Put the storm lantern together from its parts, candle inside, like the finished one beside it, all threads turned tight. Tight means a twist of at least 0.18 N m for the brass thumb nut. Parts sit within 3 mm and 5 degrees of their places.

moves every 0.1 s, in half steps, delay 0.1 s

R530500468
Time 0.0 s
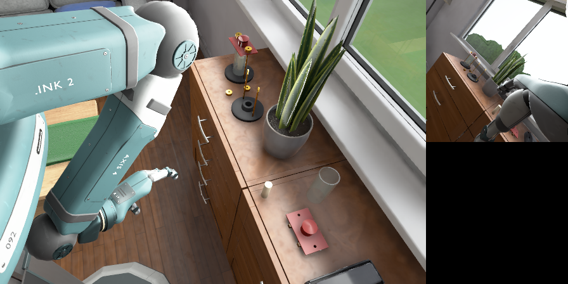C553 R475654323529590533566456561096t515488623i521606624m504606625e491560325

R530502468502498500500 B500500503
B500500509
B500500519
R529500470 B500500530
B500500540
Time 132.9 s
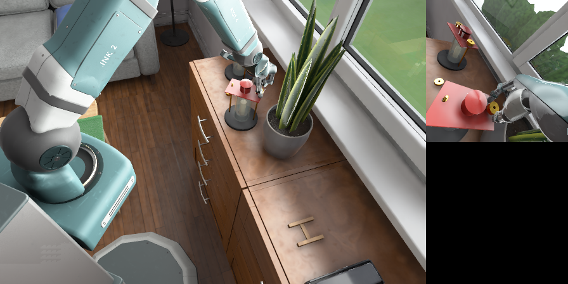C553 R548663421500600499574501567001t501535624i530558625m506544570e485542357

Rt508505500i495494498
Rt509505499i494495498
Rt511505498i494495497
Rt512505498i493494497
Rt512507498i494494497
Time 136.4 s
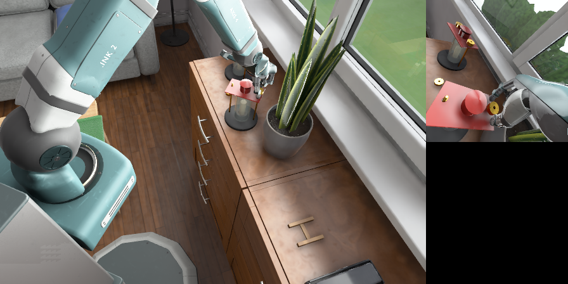C553 R548663421500600499574501567010t501528625i529563626m506544570e485542357

Rt505509499i497491498
Rt508510499i494490498
Rt508506500i495493498
hold
Rt507505500i496494498
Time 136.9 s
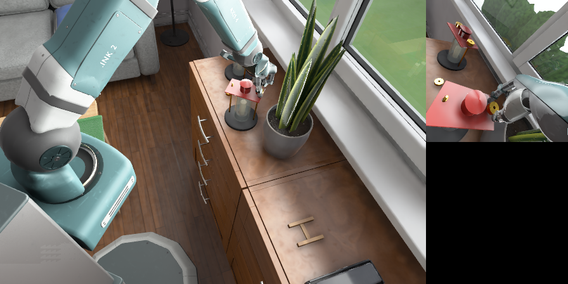C553 R548663421500600499574501567001t502535625i528557626m506544570e485542357

Ri496495498
hold
Rt508505499
R509502488
hold
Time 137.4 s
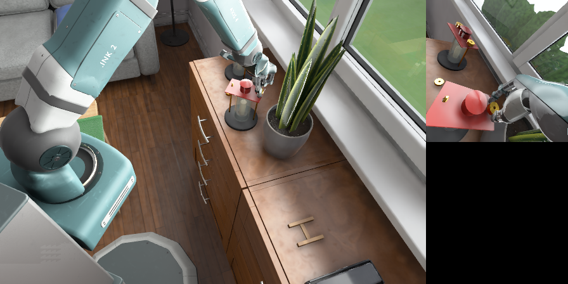C553 R547663421500600499574501567003t503533625i526559626m506544570e485542357

Ri497494498
Rt504508499
Rt501503499i499498498
Rt498498500i503503500
Rt497497500i503504500
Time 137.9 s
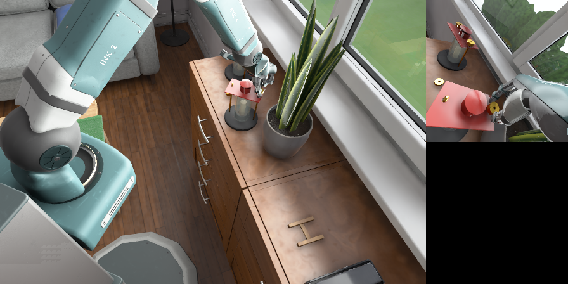C553 R547664421500600499574501567004t503532624i526560625m506544570e485542357

Rt501495500i500505500
Rt506494500i494506500
Rt511494500i490505500
Rt511496500i489503500
Rt499501500i501500500m500500501
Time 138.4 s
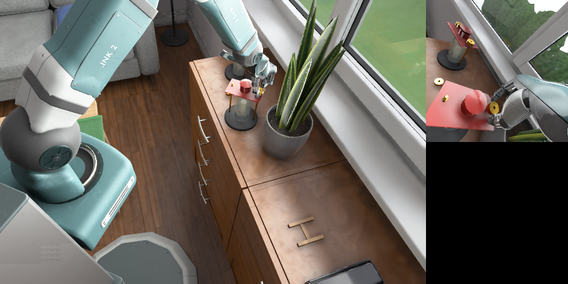C553 R548664421500600499574501567015t510525625i521567626m506544570e485542357

Rt503500500i497501500m500500504
Rt503500500i497501500
Rt505508500i495498500
Rt502507500i498495500
Ri500494500
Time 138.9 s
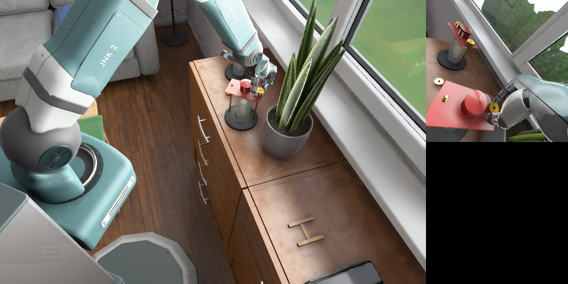C553 R548664421500600498574501567013t515528625i515567626m506544574e485542357

Rt500500499i500494499
Rt500506499i500496499
Rt501511497i501493498m500500498
Rt501513497i501492498m500500497
Rm500500497
Rt501511498m500500497
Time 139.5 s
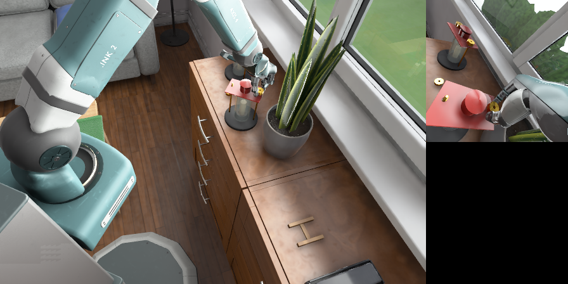C553 R548664421500600498574501567010t515529625i515564626m507544572e485542357

Rm500500497
Rm500500497
hold
Rt501510497m500500497
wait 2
Rm500500497
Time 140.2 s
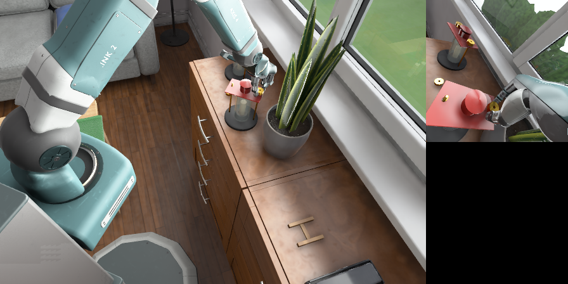C553 R548664421500600498574501567010t515529625i515564626m507544566e485542357

hold
hold
Rm500501498
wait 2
Rt501505499i501496499m500499502
Rt500496500i500504500m500499503
Rt498495500i501505500m500499504
Rt494497500i506503500
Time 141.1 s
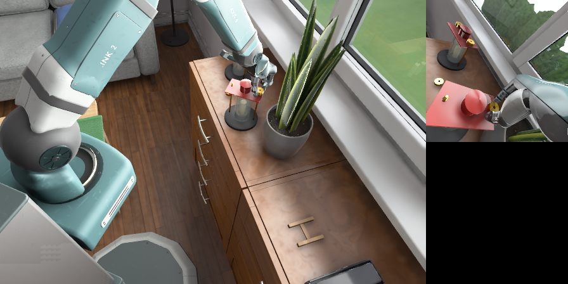C553 R548664421500600499574501567011t515528625i515565626m507544564e485542357

Rt488502500i511499500m500500502
Rt486506500i514494500m500500502
Rt489508500i510493500
Rt497509500i504492500m500500502
Rt504510499i497491498
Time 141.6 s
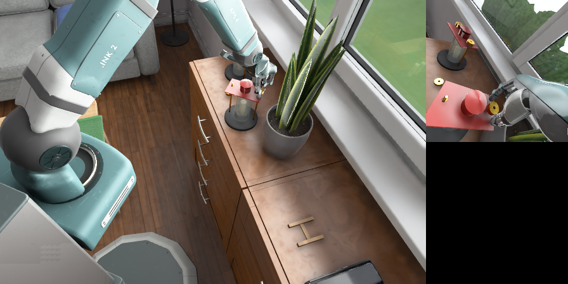C553 R548664421500600499574501567009t500529625i530563626m507544568e485542357

Rt508511499i494490497
Rt508506500i495493498
Rt508505500
Rt509505499i496494498m500500501
Rt510505499i495495498
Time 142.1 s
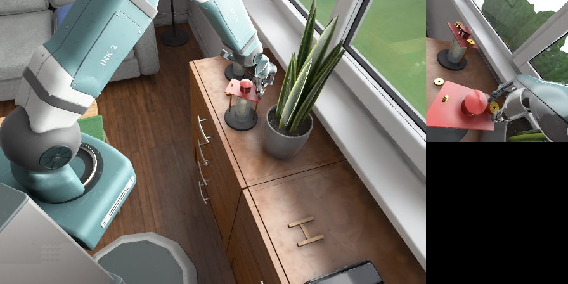C553 R548664421500600499574501567002t502534625i528558626m507544569e485542357

Rt511505498i494495497
Rt511506498i493495497
Rt511507498i493494498
Rt510508498
Rt509510498i497492498
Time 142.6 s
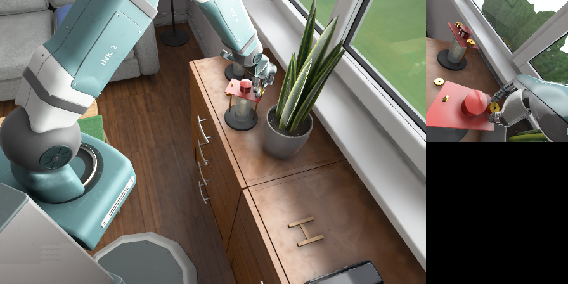C553 R548664421500600499574501567009t509529625i520563626m507544570e485542357

Rt504500500i497501500
Rt502497500i498504500
Rt501496500i499505500
Rt497497500i504503500
Rt491500500i510500500
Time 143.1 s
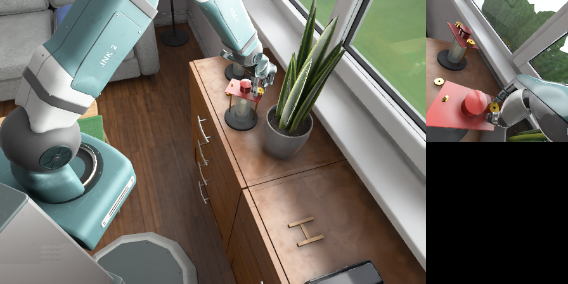C553 R548664421500600499574501567014t514526625i515566626m507544570e485542357

Rt486505500i514495500
Rt486508499i512493499
Rt493509499i506493499
Rt502509500i499492499
Rt508510499i495490498
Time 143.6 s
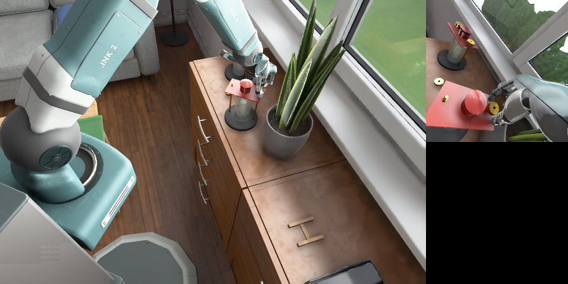C553 R548664421500600499574501567006t499531625i531561626m507544570e485542357

Rt509507500i494492498
Rt508505500
Rt508505500i495495498
Rt509505499
Rt510505499i495495498
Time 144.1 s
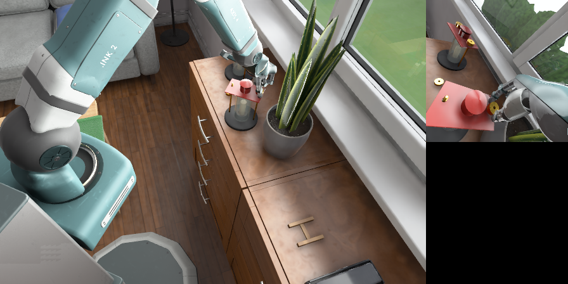C553 R548664421500600499574501567002t502534625i526559626m507544570e485542357

Rt511506498i494495497
Rt512506498i494494497
Rt511508498i494493498
Rt510509498
Rt505500500i496501500
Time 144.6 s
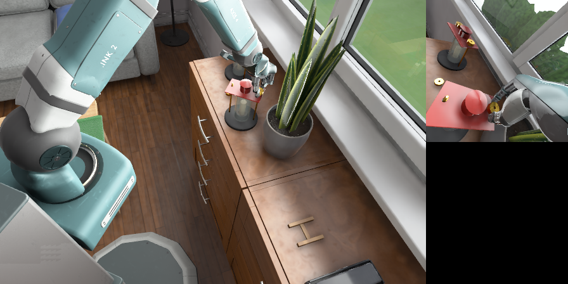C553 R548664421500600499574501567009t510529625i519563626m507544570e485542357

Rt503498500i498503500
Rt501496499i499505499
Rt499497499i502504499
Rt493499500i507502500
Rt487503500i512497500
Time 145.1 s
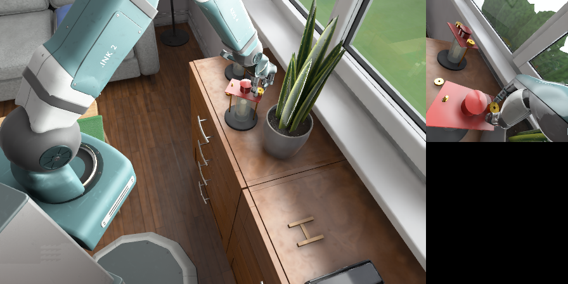C553 R548664421500600499574501567015t514525625i515567625m507544570e485542357

Rt486507500i514493500
Rt491508500i509492500
Rt499509500i502492500
Rt505510500i496491499
Rt508510499i494490498
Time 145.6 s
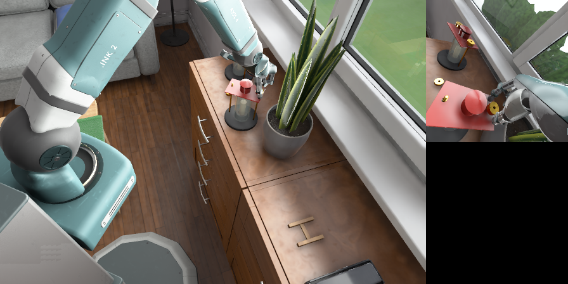C553 R548664421500600499574501567005t499532625i530560626m507544570e485542357

Rt508506500i495494498
Rt508505500
Rt509505499i496495497
Rt510505499i495495498
Rt511505498i494495497
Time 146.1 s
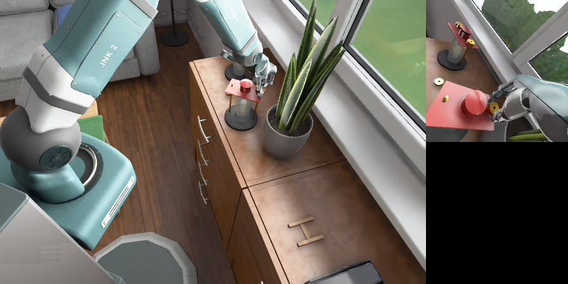C553 R548664421500600499574501567003t502534625i526559626m507544570e485542357

Rt511506498i493494498
Rt511507498
Rt510509498i495493498
Rt509510498
Rt504499500i497502500
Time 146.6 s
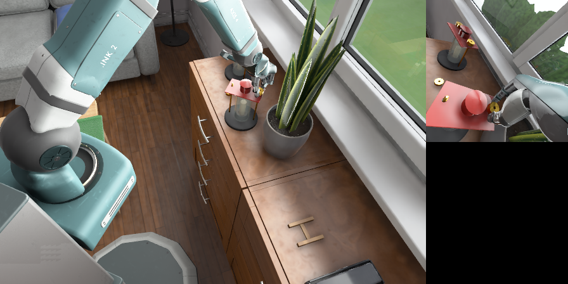C553 R548664421500600499574501567010t511529625i518563626m507544570e485542357

Rt502496500i499505500
Rt500496499
Rt496498499i505503499
Rt490501500i511499500
Rt486506500i514495500
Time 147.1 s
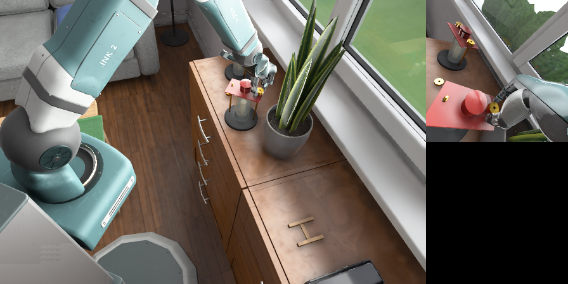C553 R548664421500600499574501567016t514525625i516568626m507544570e485542357

Rt487507500i512493500
Rt495509499i505492499
Rt503510500i498491499
Rt508511499i494490498
Rt509506500
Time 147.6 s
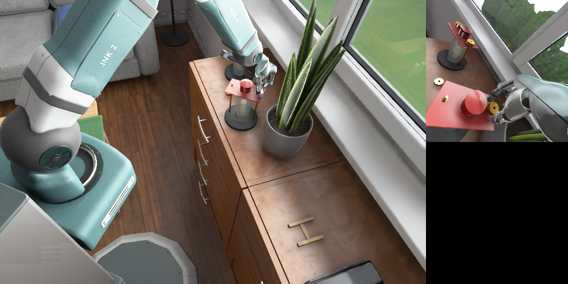C553 R548664421500600499574501567002t500534625i530559625m507544570e485542357

Ri495494498
Rt508505500i495495498
Rt509505499i495495498
Rt511505498i495495497
Rt511506498i494495497
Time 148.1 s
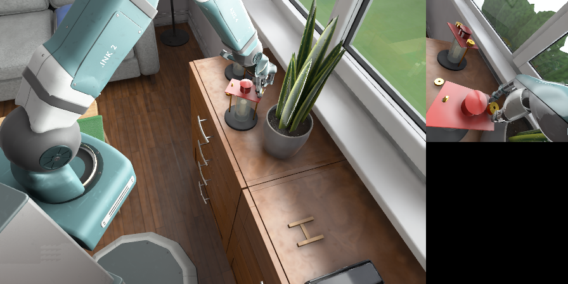C553 R547663421500600499574501567004t503533625i525560626m507544570e485542357

Rt512507498i494494497
Rt511508498i495493498
Rt510509498i496492498
Rt505500500i497501500
Rt502497500i498503500
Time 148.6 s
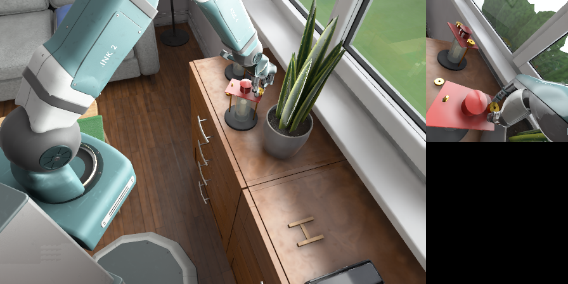C553 R547664421500600499574501567010t512529625i517563626m507544570e485542357

Rt501496500i499505500
Rt498497500i503504500
Rt492500500i508501500
Rt486504500i513496500
Rt486507500i513493500
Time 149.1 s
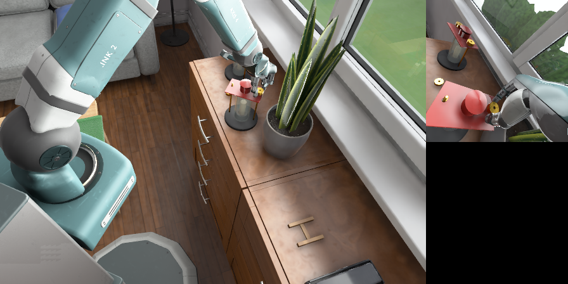C553 R548664421500600499574501567016t512525625i519568626m507544570e485542357

Rt492508499i508492499
Rt500509499i500492499
Rt506511499i495490498
Rt508510499i494490498
Rt508505500i496494498
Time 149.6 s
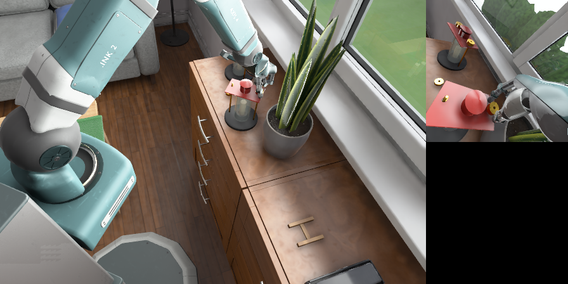C553 R548664421500600498574501567001t501535625i529558625m507544570e485542357

Rt509505500i496495498
Ri495495498
Rt510505499i494495498
Rt511505498i494495497
Rt512506498i494494497
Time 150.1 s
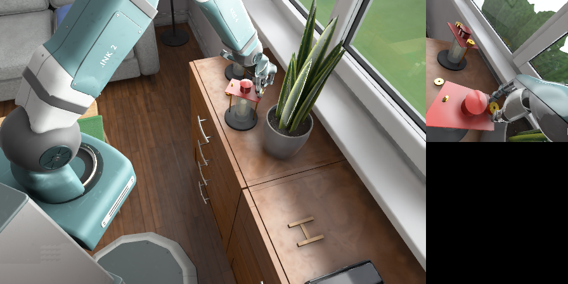C553 R547663421500600499574501567004t503533625i525560626m507544570e485542357

Rt512507498i495494498
Rt510509498i495493498
Rt508510498
Rt503499500i497502500
Rt502496500i500505500
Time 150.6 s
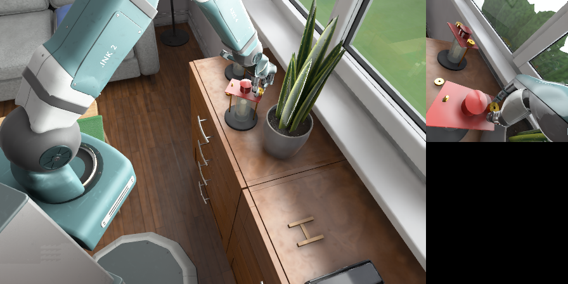C553 R547664421500600499574501567010t513529625i516564626m507544570e485542357

Rt500496500i501505500
R509502488t494498500i506502500
Rt488502500i511498500
Rt486506500i514494500
Rt489508499i510493499
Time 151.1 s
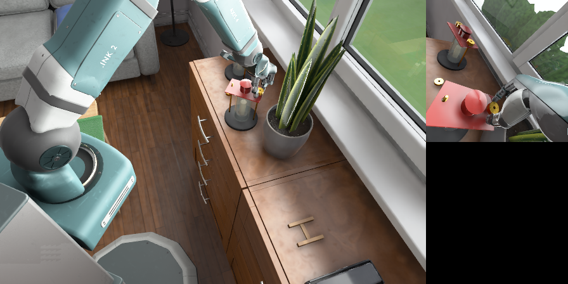C553 R548664421500600498574501567016t509525626i521568626m507544570e485542357

Rt497509499i503492499
Rt504510499i497491498
Rt508510499i495490498
Rt508506500i495493499
Rt508505500i496494499
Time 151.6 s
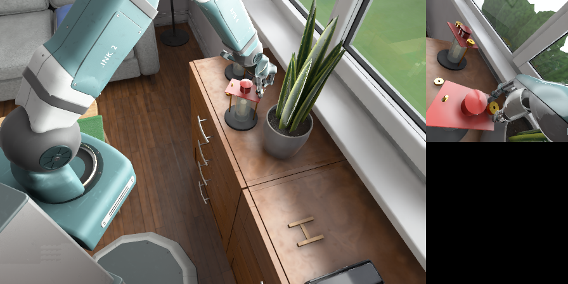C553 R548664421500600498574501567001t501535625i529558625m507544570e485542357

Rt508505500i495495498
Rt510505499i495495497
Rt511505498i494495497
Rt511506498i494495497
Rt511507498i494494498
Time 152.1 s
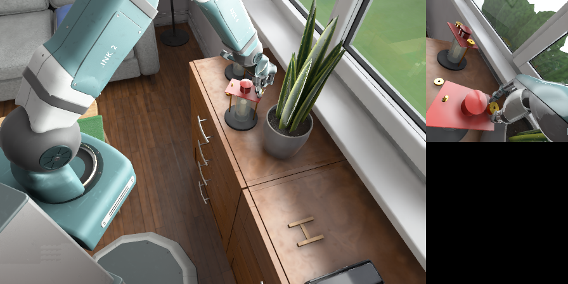C553 R548664421500600499574501567006t504532625i524561626m507544570e485542357

Rt511508498i495493498
hold
Rt504500500i497501500
Rt502497500i498504500
Rt501496500i499505500
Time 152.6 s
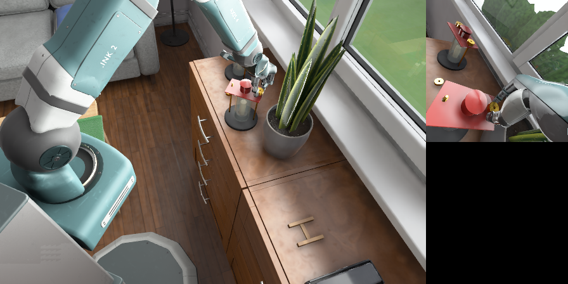C553 R548664421500600498574501567011t514528625i516564626m507544570e485542357

Rt497497500i504503500
Rt491500500i510500500
Rt486505500i514496500
Rt486508500i512493500
Rt493509499i506492499
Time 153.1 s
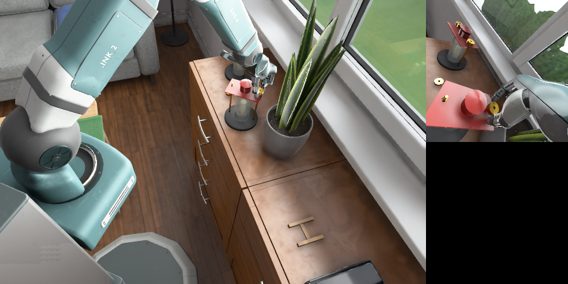C553 R548664421500600498574501567014t506526626i524567626m507544570e485542357

Rt502510499i499491499
Rt508511499i495490498
Rt509506500i494493498
Rt508505500
Rt508505500
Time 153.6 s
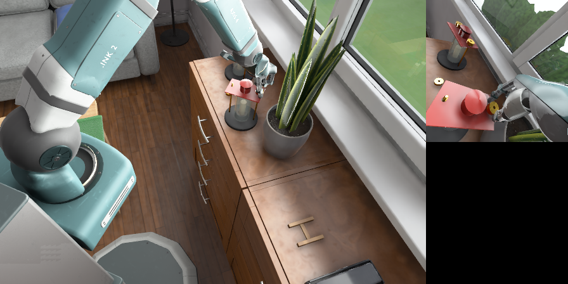C553 R548664421500600499574501567001t501535625i528558626m507544570e485542357

Rt509505499i496495498
Rt511505499i495495498
Rt512505498i494495497
Rt512506498i494494497
Rt511508498i494493498
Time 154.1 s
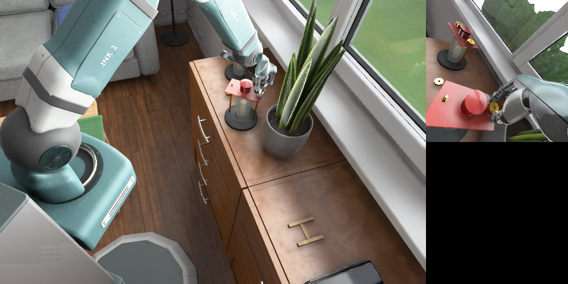C553 R548664421500600499574501567006t506531625i523561626m507544570e485542357

Rt509509498
Rt505500500i496501500
Rt503498500i498503500
Rt502496500i499505500
Rt499497500i502504500
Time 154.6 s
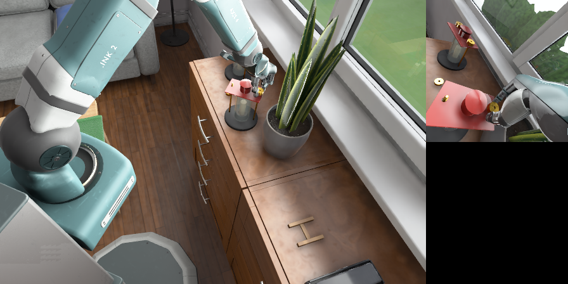C553 R548664421500600498574501567012t514527625i515565626m507544570e485542357

Rt493499500i507502500
Rt487503500i512497500
Rt485507499i513493499
Rt491508499i509492499
Rt499509499i502492499
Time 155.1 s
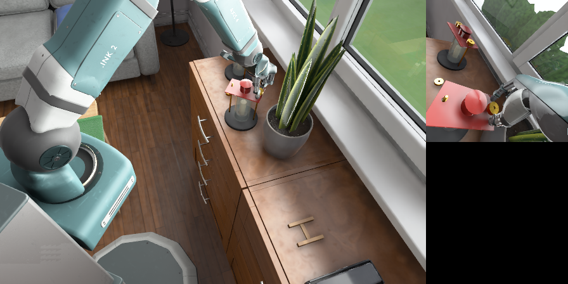C553 R548664421500600498574501567012t503527625i527565626m507544570e485542357

Rt505510500i496491499
Rt508510500i494490498
Rt508506500i495494498
hold
Rt508505500
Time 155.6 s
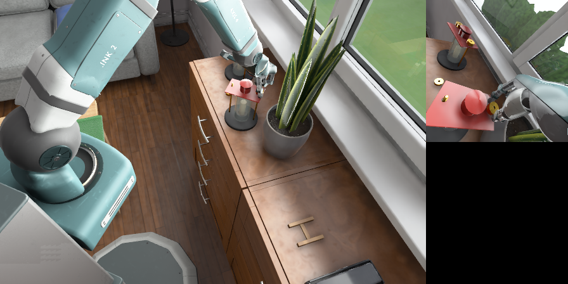C553 R548664421500600499574501567001t502535625i528558626m507544570e485542357

Ri497494498
Rt508505499i497495498
Rt508505499i496495498
Rt508506499
Rt508506499
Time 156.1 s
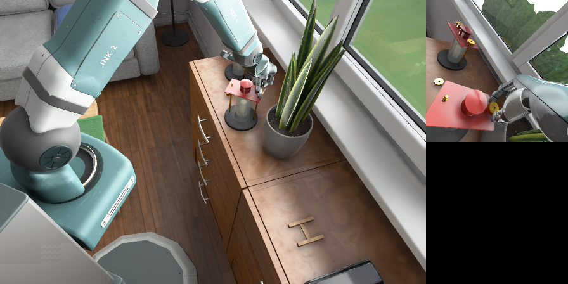C553 R548664421500600498574501567004t503533625i525560626m507544570e485542357

Ri497494498
Rt501499500i500502500
Rt499496500i502504500
Rt498497500i503504500
Rt497499500i504502500
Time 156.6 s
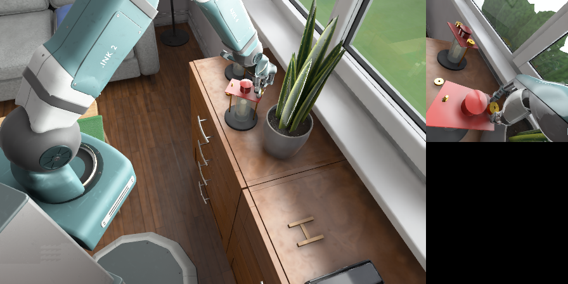C553 R548664421500600498574501567008t504530625i524563626m507544570e485542357

Rt496501500i505499500
Rt495503500i505497500
Rt496504500i504496500
Rt500506500i500495500
Rt505508500i496492499
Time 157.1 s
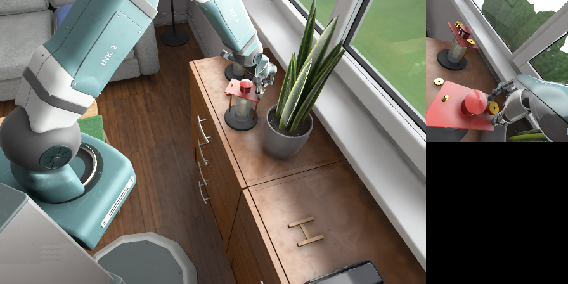C553 R548664421500600498574501567008t498530625i531562626m507544570e485542357

Rt508510499i493490497
Rt509507500
Ri496494498
Rt508505500
hold
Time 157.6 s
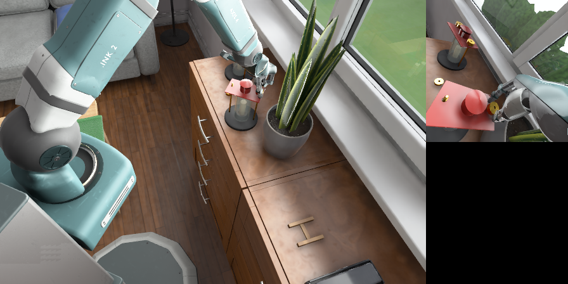C553 R548664421500600499574501567002t501534625i528558626m507544570e485542357

hold
Ri497494498
Rt507506500
hold
hold
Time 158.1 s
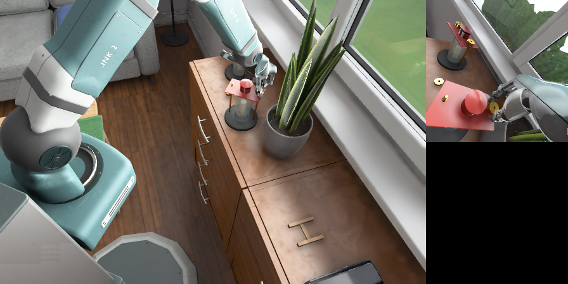C553 R548664421500600499574501567003t502534625i527559626m507544570e485542357

Rt505508499i497492498
Rt502505499i500496498
Rt498500499i503501499
Rt497497500i504503500
Rt500495500i500505500
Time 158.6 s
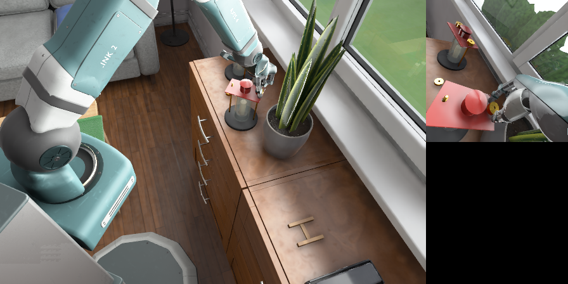C553 R548664421500600499574501567003t502533625i528559625m507544570e485542357

Rt506493500i494507500
Rt512493500i488507500
Rt513495500i488505500
Rt499501500i501499500
Rt503500500i497501500m499500503
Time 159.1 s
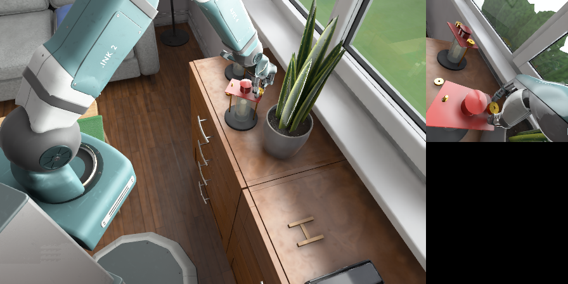C553 R548664421500600498574501567016t511525625i519568626m507544570e485542357

Rt503499499i497501500m499500504
Ri495502500
Ri497501499m500500502
Rt501496500i499503500
Ri499503500
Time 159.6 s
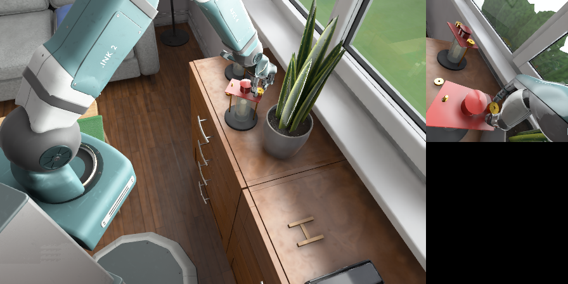C553 R548664421500600498574501567017t515525624i516569626m506544574e485542357

hold
hold
hold
R507478487
R506454491500498502500
R500442508498492500500
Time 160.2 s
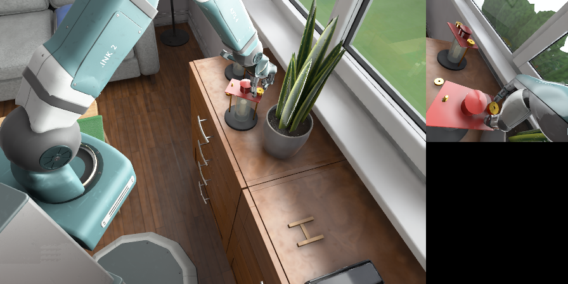C553 R548662421500600498574501567021t515521625i515572626m506544574e484541357

R493446529494482499500
R486462552491474496500
R479480567489468495500t500498500i500502500
R468500571489464493500
R461514571492464492500i500502500
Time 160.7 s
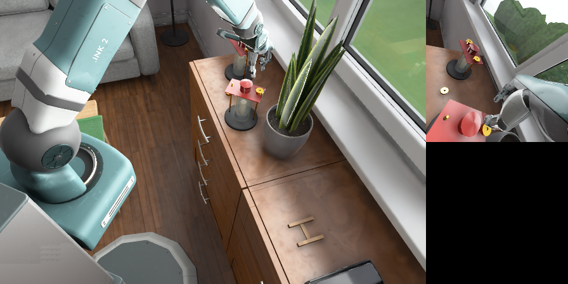C553 R544651432503600492562504578022t515521625i515572626m506544574e479539358

R455532566496464489500
R450546560497464487500
R445558551499466485500
R447568544500466484500
R453584528500466482500
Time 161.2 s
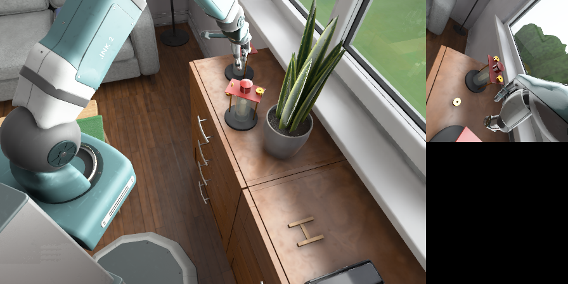C553 R532659450517598489535505594024t515520625i515574626m506544574e476546369

R460596514500470482500
R473602500500474482500
R488600489500478484500
R498584483501484486500
R502564484500490490500
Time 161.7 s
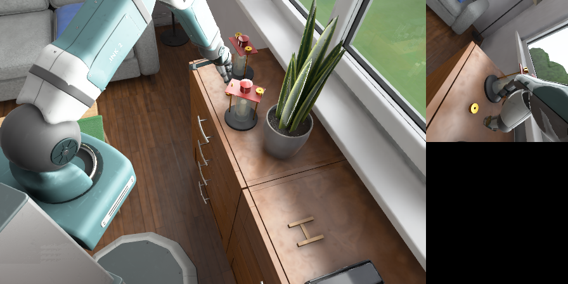C553 R524683454535593494510502599024t515520625i515574626m506544574e477560379

R503534488501494494500
hold
hold
hold
hold
